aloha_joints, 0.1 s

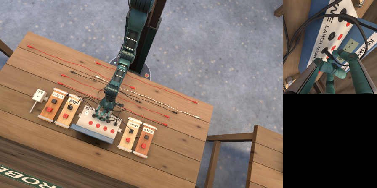R joints -1 18 89 -2 -96 9, 611 -9 78, 77 -11 -64, 63 -8 77, 25, tips 0 30 107, 14 8 153, -14 8 153. Torso joints 757. Base. Camera 728 119 1194, -31 5 -95, -34 93 16
[-0.025, 0.310, 1.554, -0.034, -1.683, 0.151, 0.17, 0.000, 0.030, 0.107, 0.014, 0.008, 0.153, -0.014, 0.008, 0.153, 0.757, 0.000, 0.000, 0.000]

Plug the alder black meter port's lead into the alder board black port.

[-0.029, 0.284, 1.649, -0.035, -1.750, 0.152, 0.17, 0.000, 0.030, 0.106, 0.014, 0.008, 0.153, -0.014, 0.008, 0.153, 0.757, 0.000, 0.000, 0.000]
